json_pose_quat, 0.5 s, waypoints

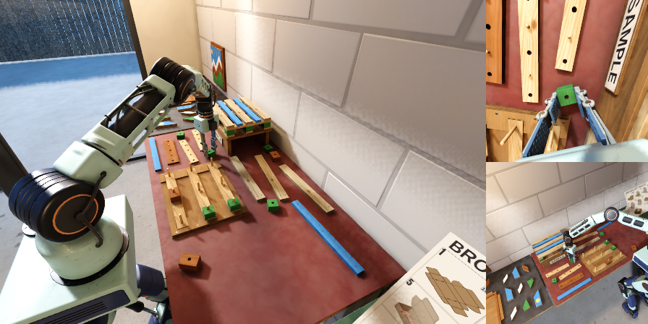R 430 511 28, -1 0 -100, 91 41 -1, 35. Base. Camera 219 -402 630, 31 75 -59, 92 -39 -1
{"arm": {"position": [0.430, 0.511, 0.028], "rotation": [0.002, -0.543, -0.839, 0.002], "gripper": 0.035}, "base": [0.000, 0.000, 0.000]}

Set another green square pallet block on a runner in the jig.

{"arm": {"position": [0.391, 0.495, 0.108], "rotation": [0.004, -0.595, -0.803, 0.003], "gripper": 0.000}}
